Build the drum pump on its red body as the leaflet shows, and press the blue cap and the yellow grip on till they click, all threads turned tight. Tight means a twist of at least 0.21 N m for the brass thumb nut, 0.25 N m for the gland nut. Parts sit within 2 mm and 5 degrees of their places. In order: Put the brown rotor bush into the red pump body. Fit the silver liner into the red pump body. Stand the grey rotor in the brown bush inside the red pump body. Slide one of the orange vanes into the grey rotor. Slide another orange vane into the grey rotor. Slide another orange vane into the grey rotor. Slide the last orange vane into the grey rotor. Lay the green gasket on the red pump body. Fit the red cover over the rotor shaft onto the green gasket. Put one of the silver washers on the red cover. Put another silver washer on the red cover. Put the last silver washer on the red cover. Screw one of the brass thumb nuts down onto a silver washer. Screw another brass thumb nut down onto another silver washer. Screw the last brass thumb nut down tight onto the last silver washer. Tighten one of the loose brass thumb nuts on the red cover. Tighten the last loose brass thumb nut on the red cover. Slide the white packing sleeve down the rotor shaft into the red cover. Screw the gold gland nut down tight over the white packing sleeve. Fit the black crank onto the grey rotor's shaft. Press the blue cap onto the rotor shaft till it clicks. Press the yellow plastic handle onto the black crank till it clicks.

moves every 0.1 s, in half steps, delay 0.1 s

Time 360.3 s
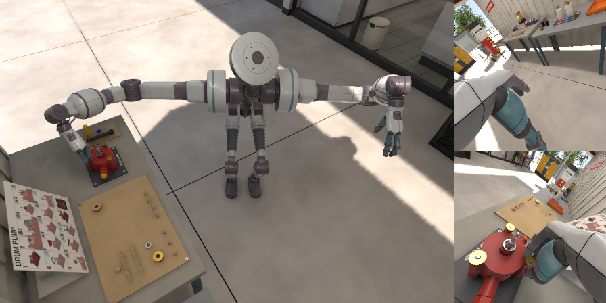C548 R317784495502600497558497419017t522539653i534576654m509578654e360759601 L673742478500600499499501600119t521514652i530370654m506370654e702762586

R502498498500504500500
R502498498498518500500
R502498498498532500500
R503498496500538500500t503537484m501483492e508510536
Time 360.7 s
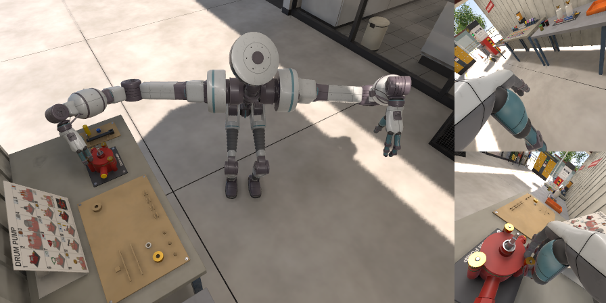C548 R317784495502600497553496416015t522540653i535575654m507576654e361760603 L673742478500600499499501600119t521514652i530370654m506370654e702762586

R503498496500540500500t503535485i496484494m501484492
R503498496498538500500t503538484i496483494m500482492
R502498498498538500500
R503498496498540500500
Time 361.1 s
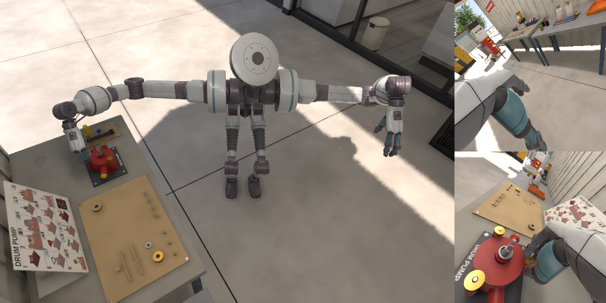C548 R317784495501600497527497404016t521540653i534575654m509577654e363762610 L674742478500600499499501600119t521514652i530370654m506370654e703763586

R501500496498540500500t505538483m500482491e509498532
R501500496498538500500
R501498496500536500500
R501498496500532500500
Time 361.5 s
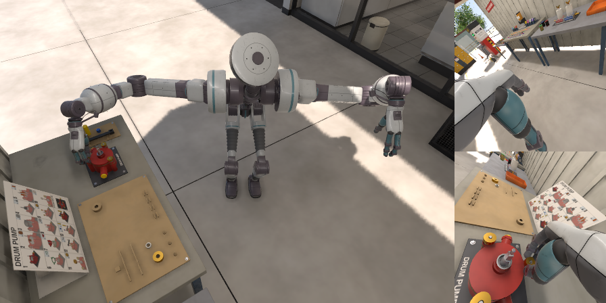C548 R318784495500600496498496400016t521540653i534575654m509577654e365763617 L674742479500600499499501600119t521514652i530370654m506370654e703763586

R501500496498528502500
R501500496498526502500
R501498496500526500500
R499500496500526500500
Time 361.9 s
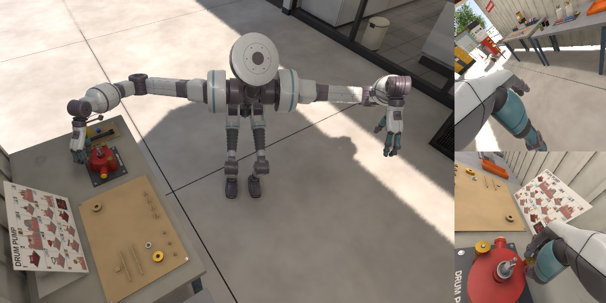C548 R318784495499600496476496403016t521540653i534575654m509577654e366763621 L674742479500600499499501600119t521514652i530370654m506370654e703763586

R499500496500526500500
R498498498500526500500e501490506
R498500498500526500500
R499500496498526502500
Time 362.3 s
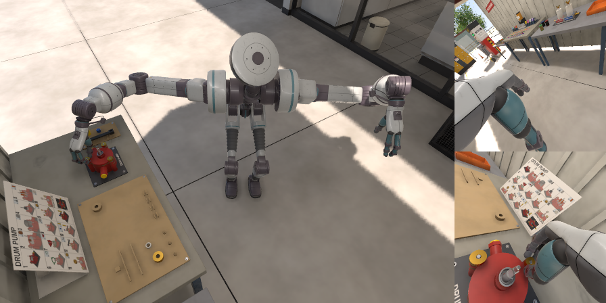C548 R318784495499600497458497409016t520540653i534575654m509577654e366762622 L674742479500600499499501600119t521514652i530370654m506370654e703763586

R498500498498526502500
R498500498500524500500
R498500498500524500500
R498500498500526500500t508538483m499481491
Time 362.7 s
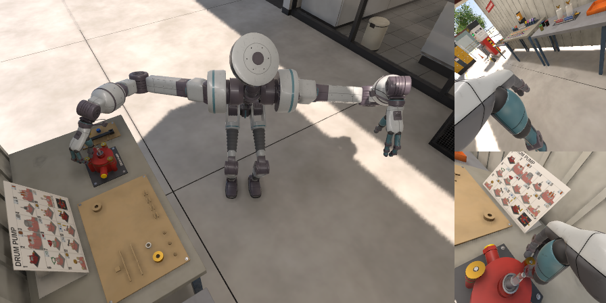C548 R318784495498600497442496419016t520540652i534575654m509577654e367761623 L674742479500600499499501600119t521514652i530370654m506370654e703763586

R498498498500522500500
R498498498500512502500
hold
hold
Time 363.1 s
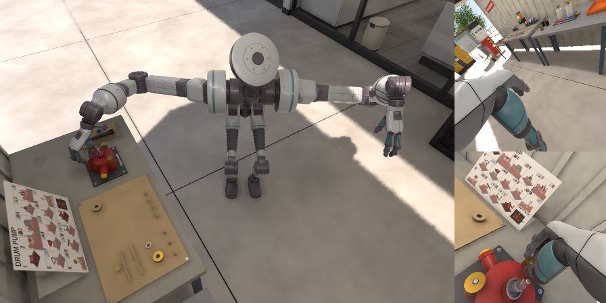C548 R318784495497600497431496428016t521540653i534575654m509577654e366760622 L674742478500600499499501600119t521514652i530370654m506370654e703763586

R500500500500500500500
hold
hold
Ri496482493
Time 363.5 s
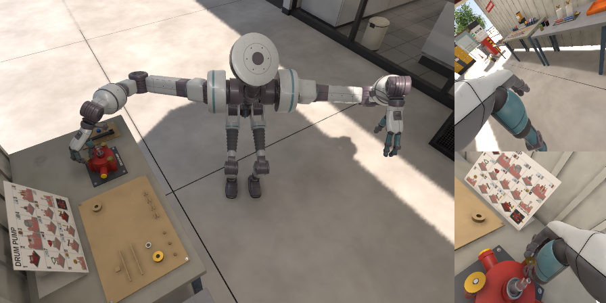C548 R318784495497600497431496428016t521540652i534575654m509577654e366760622 L674742478500600499499501600119t521514652i530370654m506370654e703763586

Rt505529489i497486495m499485494
R498500498t502510497i499495498m500495498
Rt500499500i500501500m501500500
R498500498m500501500
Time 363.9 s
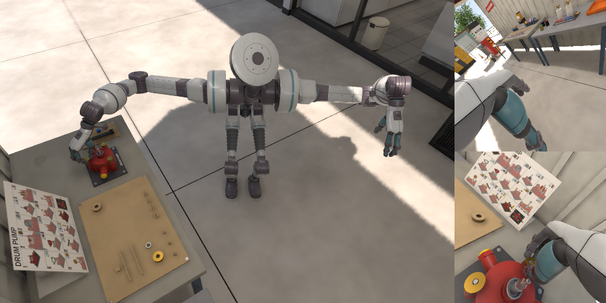C548 R318784495497600497431496428017t521539653i534575654m509578654e366760622 L674742478500600499499501600119t521514652i530370654m506370654e703763586

Ri500501500m500501500
Rt500501500i500501500m500501500
R500500500500498500500t501499500i500503500m500503500
R498500500500486500500t501494500i500508500m500507500
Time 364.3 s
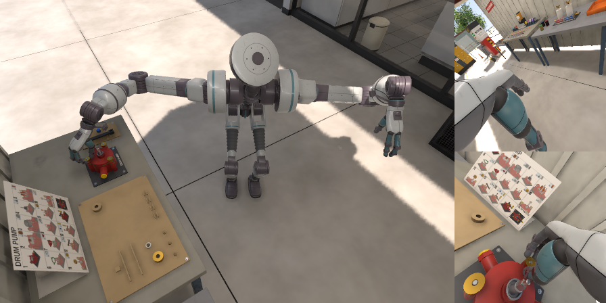C548 R318784494497600497431496428022t521536653i534577654m509579655e366760622 L674742478500600499499501600119t521514652i530370654m506370654e703763586

R498500500500474500500t501492499i499509500m500510499
R498500500500466500500t500493500i499506500m500505500
R500500502500462500500t500498500m500501500
R500500502500462500500
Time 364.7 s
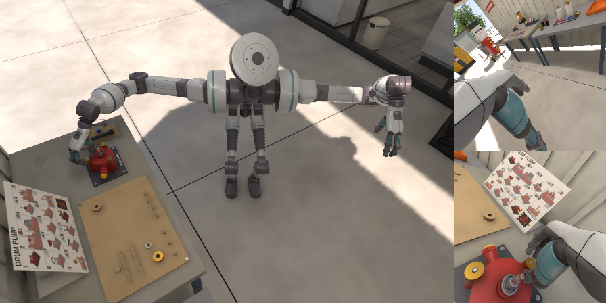C548 R318784494498600497447496415038t521529653i533586654m509588654e367762622 L674742478500600499499501600119t521514652i530370654m506370654e703763586

R498500500500462500500
R498500500500462500500m500499500e496498489
R500500500500462498500
R500500500500462498500
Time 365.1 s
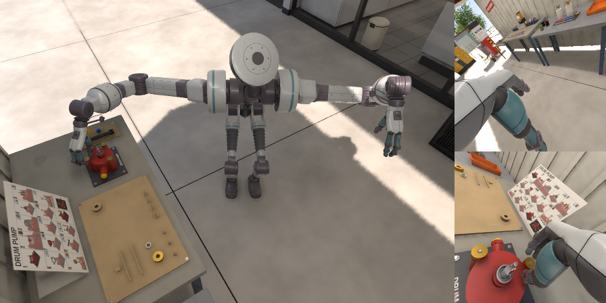C548 R318783494498600496474496404036t521530653i533586654m509586654e366763621 L674742478500600499499501600119t521514652i530370654m506370654e703763586

R498502500500462500500
R498502502500462500500
R498500502500462500500
R498498500500464500500
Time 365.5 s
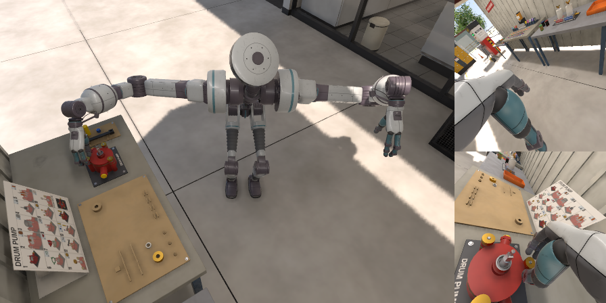C548 R317784495500600496503496400036t521530653i533586654m509586654e365763617 L674742478500600499499501600119t521514652i530370654m506370654e703763586

R500500500502464500500
R500500500502462500500
R498500498500462500500e489482468
R498500500500464498500
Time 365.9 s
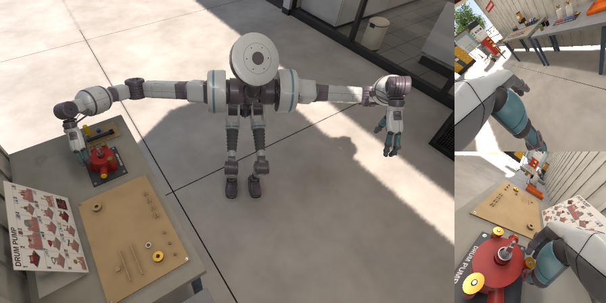C548 R317784495501600496531496405036t521530653i533586654m509586654e363763610 L674742478500600499499501600119t521514652i530370654m506370654e703763586

R500500500502464498500
R500498500502466500500
R498500500500472500500
R498502500500484500500
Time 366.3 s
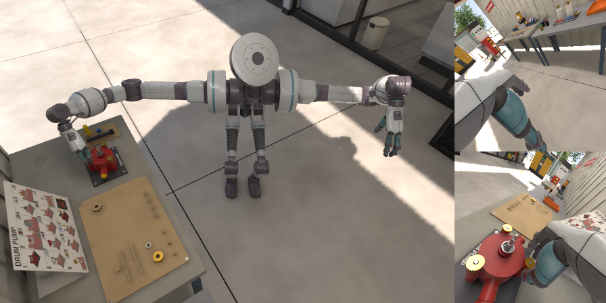C548 R317783495502600496555496417036t521530653i533586654m509586654e361759603 L674742478500600499499501600119t521514652i530370654m506370654e703763586

R500500500
hold
hold
hold
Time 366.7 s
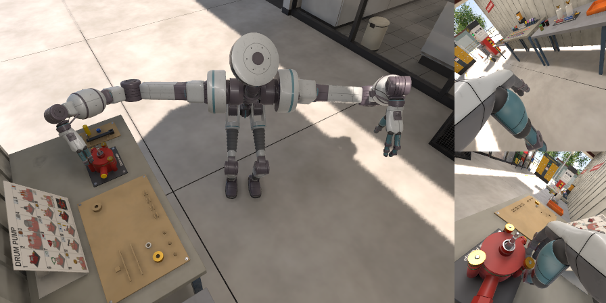C548 R317783495502600496559496419036t521530653i533586654m509586654e360759600 L674742478500600499499501600119t521514652i530370654m506370654e703763586

hold
R500502500
R498502502
hold
R500500500
hold
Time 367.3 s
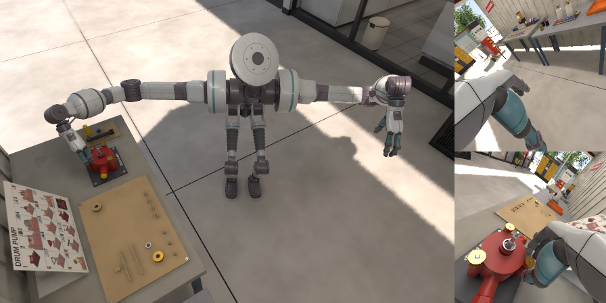C548 R317784495502600496559496419036t521530653i533586654m509586654e360759600 L674742478500600499499501600119t521514652i530370654m506370654e703763586

hold
Rt500502500i500498500m500497500
Rt500504500i500496500m500495500
hold
Rt500503500i500496500m500495500
Rt500503500i500496500m500495500
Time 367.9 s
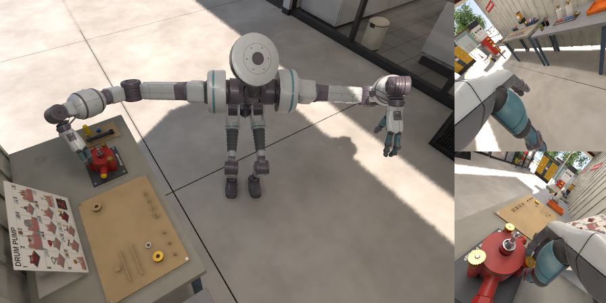C548 R317784495502600496559496419028t522533653i533582654m509581654e360759600 L674742478500600499499501600119t521514652i530370654m506370654e703763586

Rt500503500m500495500
Rt500503500i500496500m500495500
Rt500503500i500496500m500501500
Rt500499500i500496500
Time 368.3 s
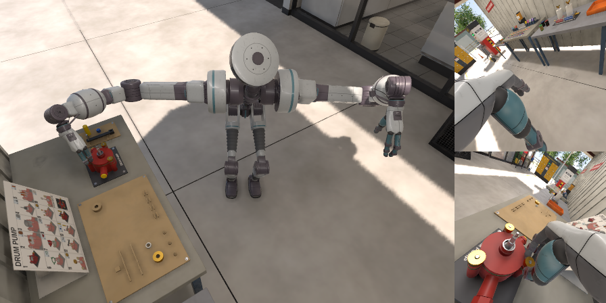C548 R317784495502600496559496419022t522536653i533578654m509577655e360759600 L674742478500600499499501600119t521514652i530370654m506370654e703763586

Rt500506498i500498499m500495498
Rt502521494i499491497m499488496
Rt502524492i498490496m499486495
Rt502525492i498489496m499487495
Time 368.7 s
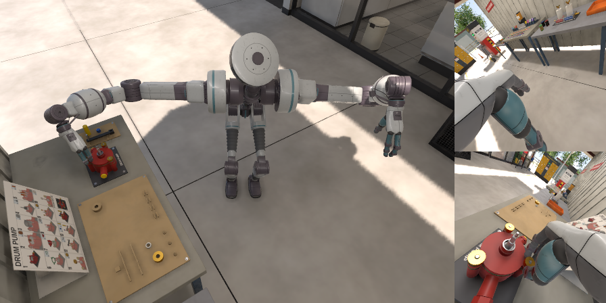C548 R317784495502600496559496419018t522538652i534577654m508576654e360759600 L674742478500600499499501600119t521514652i530370654m506370654e703763586

Rt503526491i498488496m500486494
Rt503530489i498486495m500485493
Rt503529489
Rt503526491i498488496m499486494
R500500500500510500500
R500500500500524500500
R500500500500534500500t503528490i498487496
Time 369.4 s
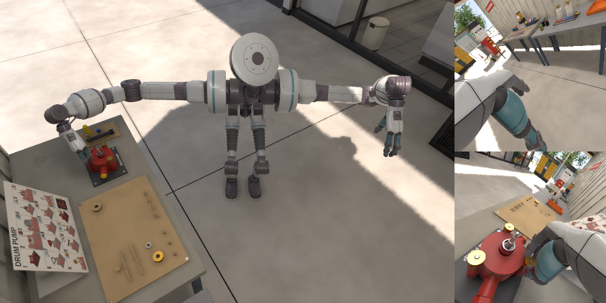C548 R317784495502600497556496417017t522539652i534576654m509576654e360759601 L674742478500600499499501600119t521514652i530370654m506370654e703763586

R500500500500538500500t504532488i497485495m499483493
R502500500500540500500t504535485i497483494m498482491e511508542
R502500500500540500500t505537484i497482493m498481490
R500500500498538500500
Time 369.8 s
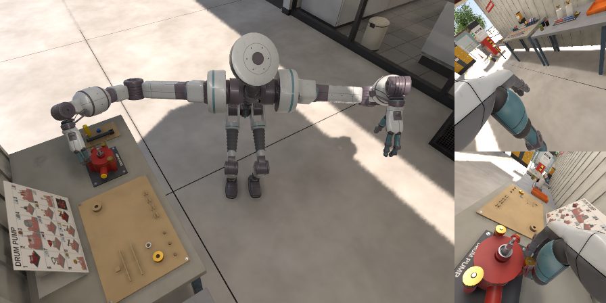C548 R317784495501600497532497405017t521539652i534576654m509576654e362762609 L674742478500600499499501600119t521514652i530370654m506370654e703763586

R500500498498538500500m500482491
R500500498500538500500
R500500498500538500500
R500500498498536502500t510536484m500483492e508498526
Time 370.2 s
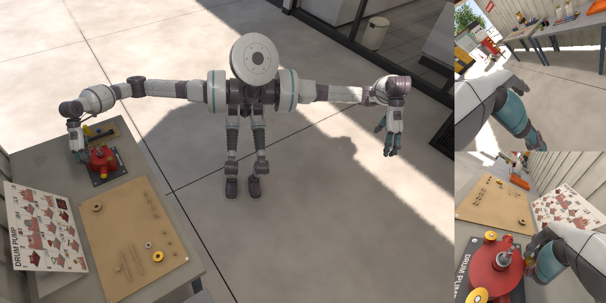C548 R317784495500600497503497400015t518540652i535575654m508574653e364763615 L674742479500600499499501600119t521514652i530370654m506370654e703763586

R500500498498532502500
R500500498500524500500
R500500498500516500500
R500500498500510500500t511536484
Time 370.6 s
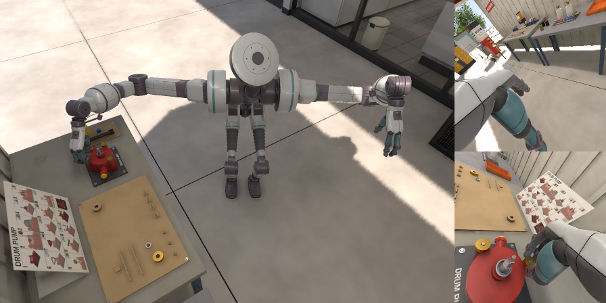C548 R317784495499600496481496402015t518540652i535575654m509575654e366763620 L674742479500600499499501600119t521514652i530370654m506370654e703763586

R500500498500508500500
R501500496500508500500
R501500496500510500500t513537484i495483493
R500500498500510500500
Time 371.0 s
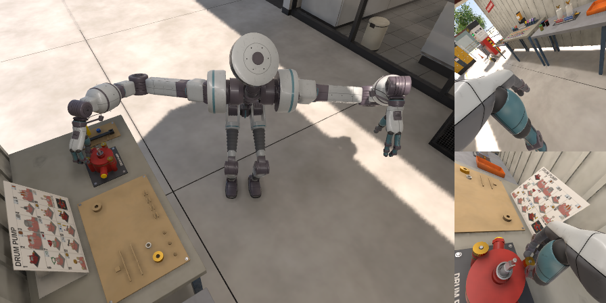C548 R317784495499600496474496403015t518540652i535575654m509575654e366763621 L674742478500600499499501600119t521514652i530370654m506370654e703763586

R500500498500510500500
R499500496500508500500
R501500496500508500500e500492502
R500500500500498500500
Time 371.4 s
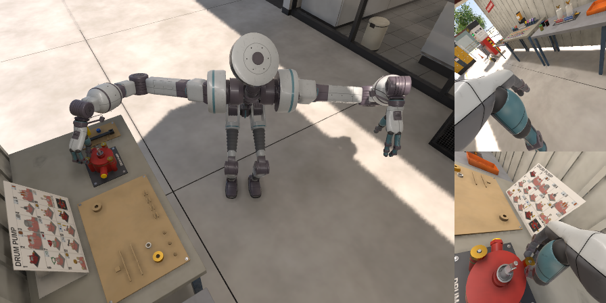C548 R317784495499600496468496405015t518539652i535575654m509575654e366763621 L674742478500600499499501600119t521514652i530370654m506370654e703763586

hold
Rt513537484i496481493
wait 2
Rt508523492i497488496m499489495
Rt501504499i499498499m500498499
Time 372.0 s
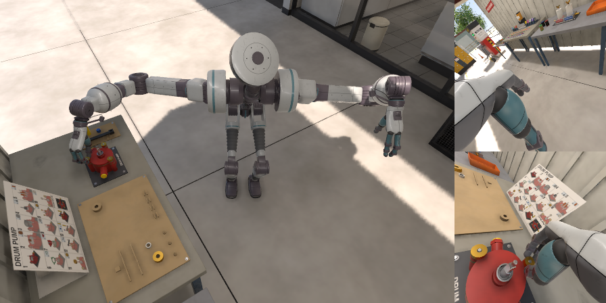C548 R317784495499600496469496405015t520539652i535576654m509575654e366762622 L674742478500600499499501600119t521514652i530370654m506370654e703763586

Rt500499500i500501500m500501500
hold
Rt501500500i500501500m500501500
Rt501500500i500501500
R502490500t501497500i500504500m500504500
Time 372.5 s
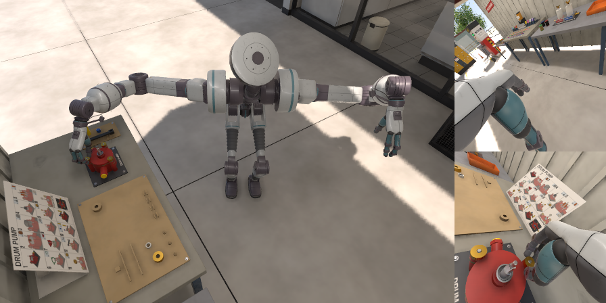C548 R317784495499600496469496405020t518537652i535578654m509576654e366762622 L674742478500600499499501600119t521514652i530370654m506370654e703763586

R502480500t502492500i499509500m500510500
R500476500t503492500i498509500m501511500
R500478500t502496500i499505500m501506500
R500488500t501499500i499500500
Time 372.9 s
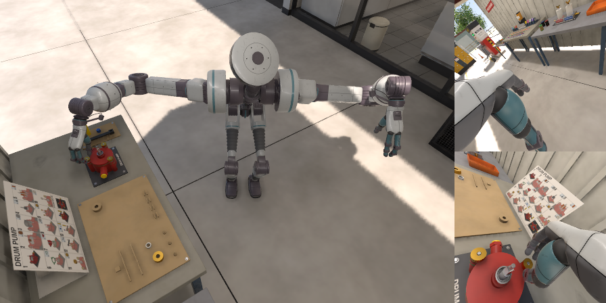C548 R317780495499600496469496405034t520531652i534586654m509585654e366762621 L674742478500600499499501600119t521514652i530370654m506370654e703763586

Rt500501500m500498500
Rt500501501
hold
R500496500t500500501
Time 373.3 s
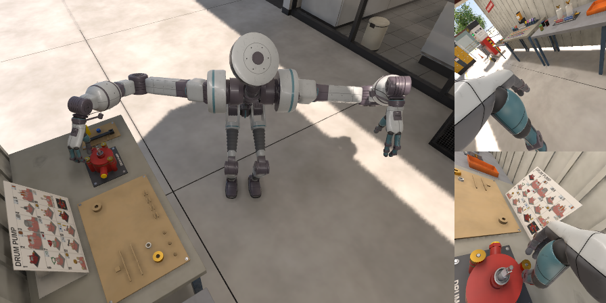C548 R317779495499600496469496405035t521530653i533586654m509586654e366762620 L674742478500600499499501600119t521514652i530370654m506370654e703763586

R506478501500494500500t500501500
R516452501500486500500t501508498i500497499m500496499
R524424500500480500500t500501500i500499501m500500501
R532406501500474500500
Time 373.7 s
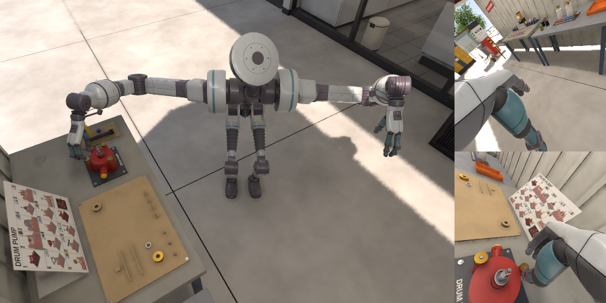C548 R320772495499600496475496403030t522534652i533584654m509584654e365762619 L674742478500600499499501600119t521514652i530370654m506370654e703763586

R536402502502472500500i500501501m500502501
R538410502502472500500e486478461
R540438501500472500500t500499500
R542474501500470500500
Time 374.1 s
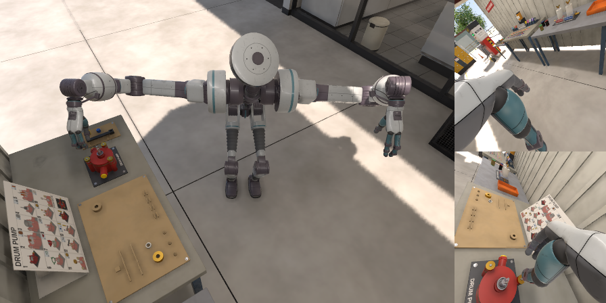C548 R328752495499600495496495400033t521531653i533585655m509585655e363759611 L674742478500600499499501600119t521514652i530370654m506370654e703763586

R536508500502474498500
R530536501502478498500
R534564502500476498500
R544586501500474498500
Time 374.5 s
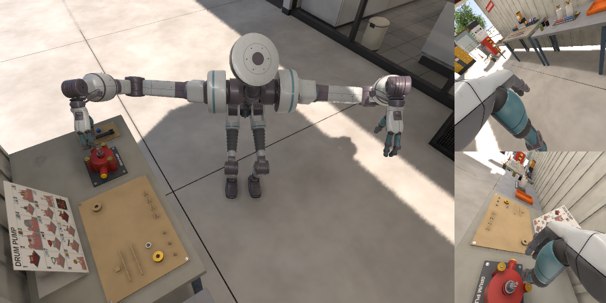C548 R336755495500600496515496401034t521531653i533585655m509585655e362759610 L674742478500600499499501600119t521514652i530370654m506370654e703763586

R546592502500474500500e513518535
R540584501500478500500e511512530
R530566501500484498500
R520544499498488498500
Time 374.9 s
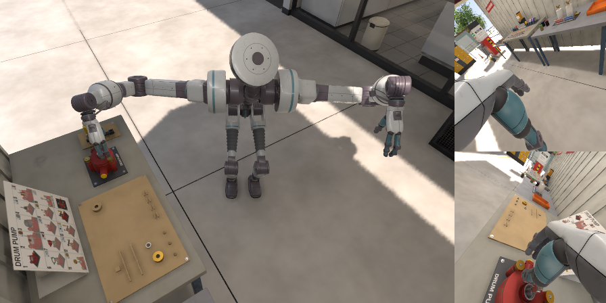C548 R345774496501600496533496406034t521531653i533585655m509585655e365764617 L674742478500600499499501600119t521514652i530370654m506370654e703763586

R510522500
R502506500500498500500
hold
hold
R498510498500500498500
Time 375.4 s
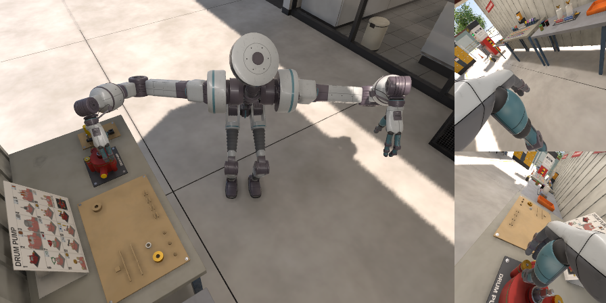C548 R347778496501600496537496407034t521531653i533585655m509585655e366765619 L674742478500600499499501600119t521514652i530370654m506370654e703763586

R497520495500498498500
R499526496
R500522498
R500514500
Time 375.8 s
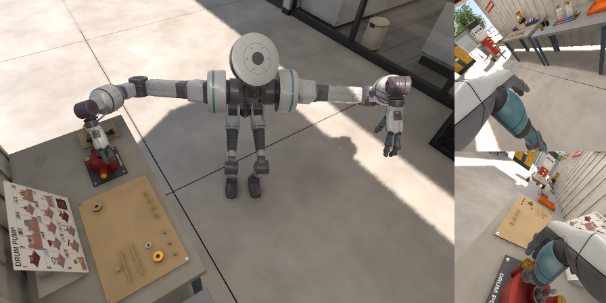C548 R347782495502600496537496407034t521531653i533585655m509585655e366766619 L674742478500600499499501600119t521514652i530370654m506370654e703763586

hold
hold
hold
Rt500504500i500496500m500496500
Rt500505500i500494500m500494500
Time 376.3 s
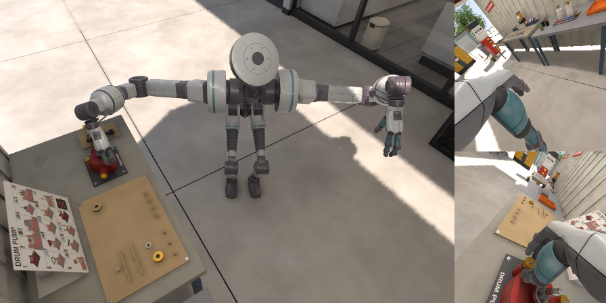C548 R347784495502600496537496407034t521531653i533585655m509585655e366766619 L674742478500600499499501600119t521514652i530370654m506370654e703763586

Rt500505500i500494500
Rt500504500i500494500m500494500
Rt500504500i500494500m500494500
Rt500499500i500494500m500499500
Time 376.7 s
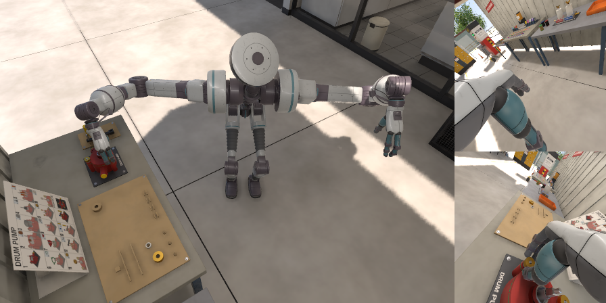C548 R347783495502600496537496407022t521536653i534578655m509579655e366766619 L674742478500600499499501600119t521514652i530370654m506370654e703763586

Rt500508498i500496499m499496498
Rt502524493i498490496m499489495
Rt504537486i497484493m499483492
Rt503529490i498487495m499486494
Rt503529490i498486495m499485494
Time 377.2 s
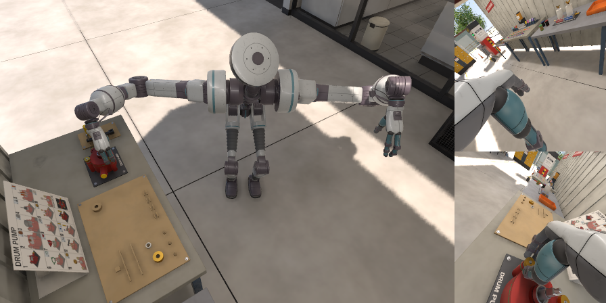C548 R347784495502600496537496407018t522538653i534575655m509577654e366766619 L674742478500600499499501600119t521514652i530370654m506370654e703763586

Rt503530489i497485495m499484493
Rt503532488i497484494m499483493
hold
Rm500484493
R500500500500508500500
R500500500500524500500
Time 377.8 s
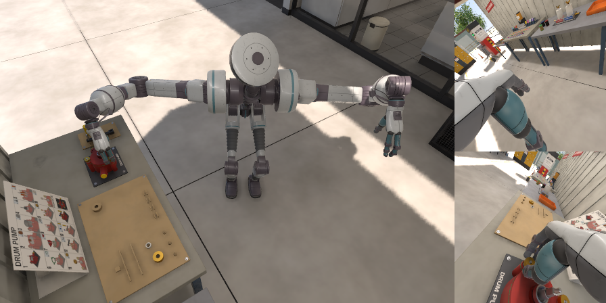C548 R346784495502600496537496407016t522538653i535574654m508576654e366766619 L674742478500600499499501600119t521514652i530370654m506370654e703763586

R500500500500536500500t503534486i496483494e510494528
R502500500500538500500t504536485i496483493m499483492
R500500500498538500500t505538484i496482493m498481491
R498500500498540500500t507539483m498479490
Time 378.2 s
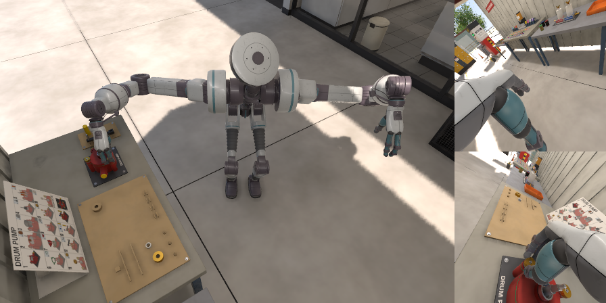C548 R347784495501600496512496401016t519539653i535573654m510577655e368765624 L674742479500600499499501600119t521514652i530370654m506370654e703763586

R498500500500540500500t508540483
R498500498500538500500
R498500498500538500500
R498500498500540502500
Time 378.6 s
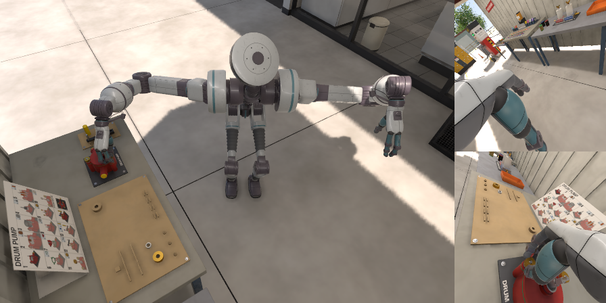C548 R347784495500600496483496402015t518539653i535573654m509577655e369765628 L674742478500600499499501600119t521514652i530370654m506370654e703763586

R498500500500536502500e502488511
R496500499500530500500t510539483i495482493
R496500499500528500500
R496500499500528500500
